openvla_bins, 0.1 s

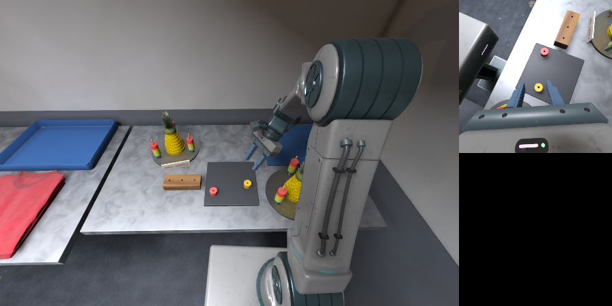R 83 34 683, -44 75 48, -47 -66 59, 43. Base. Camera 715, 0 -67 -75

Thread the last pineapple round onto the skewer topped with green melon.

127 137 139 128 128 128 100 128 128 128
